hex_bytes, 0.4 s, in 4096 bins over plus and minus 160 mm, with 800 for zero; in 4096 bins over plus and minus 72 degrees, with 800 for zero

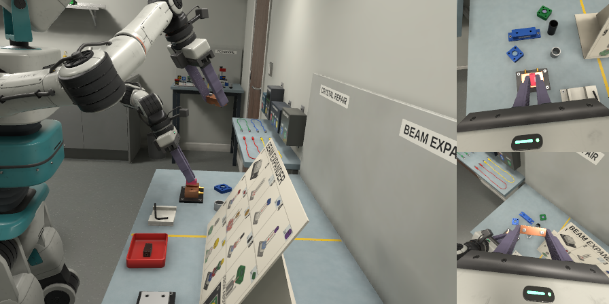R -28 152 918, 46 83 33, 58 0 -81, 67. L -96 430 1031, 50 87 -2, 5 -6 -100, 15. Base. Camera 497, 2 31 95, 100 -6 0

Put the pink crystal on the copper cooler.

8008008008008008008E87B67E28787768037B1ECF800800800
